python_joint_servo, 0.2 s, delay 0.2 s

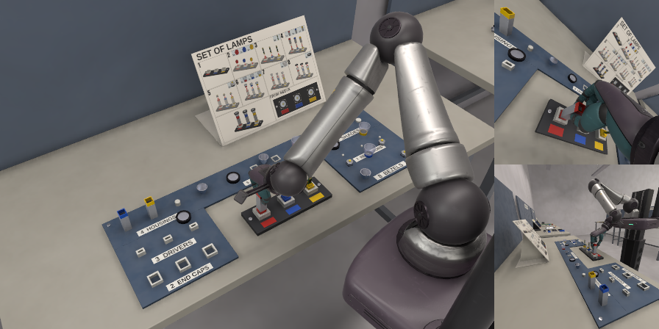R joints 32 64 55 126 -130 68 124, 483 52 75, 7 -9 -99, 95 -29 9, 4, tips 12 35 123, 15 63 125, 7 45 63, -10 43 56, -22 41 51. Torso joints 807. Camera -89 574 962, 55 -46 -70, -67 -75 -3
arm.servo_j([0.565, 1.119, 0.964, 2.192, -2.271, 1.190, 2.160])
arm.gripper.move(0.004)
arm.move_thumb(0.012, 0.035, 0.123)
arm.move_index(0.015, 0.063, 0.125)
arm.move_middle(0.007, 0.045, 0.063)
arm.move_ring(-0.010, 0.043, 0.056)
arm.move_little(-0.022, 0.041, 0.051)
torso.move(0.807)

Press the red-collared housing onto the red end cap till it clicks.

arm.servo_j([0.566, 1.127, 0.956, 2.187, -2.277, 1.182, 2.160])
arm.gripper.move(0.000)
arm.move_thumb(0.018, 0.062, 0.111)
arm.move_index(0.021, 0.036, 0.113)
arm.move_ring(-0.011, 0.043, 0.055)
arm.move_little(-0.021, 0.041, 0.051)
torso.move(0.806)
